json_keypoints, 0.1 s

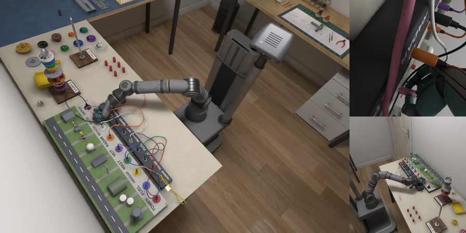R 642 -206 40, 72 -53 -45, 61 79 3, 0, tips 8 33 89, 15 49 92, 5 38 53. Base. Camera 805 411 987, -43 -33 -84, -75 65 13
{"arm": {"points": [555.9, -141.9, 94.2, 635.9, -213.7, 39.8, 648.1, -197.8, 40.5], "thumb": [7.8, 33.0, 89.0], "index": [15.2, 49.1, 91.8], "middle": [5.3, 37.6, 53.1]}, "base": [0.0, 0.0, 0.000]}

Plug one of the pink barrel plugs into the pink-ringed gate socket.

{"arm": {"points": [554.9, -145.6, 82.8, 634.2, -217.9, 28.2, 646.4, -202.1, 28.6], "thumb": [18.7, 55.4, 72.1], "index": [21.3, 25.3, 72.7], "middle": [5.3, 37.6, 53.2]}}
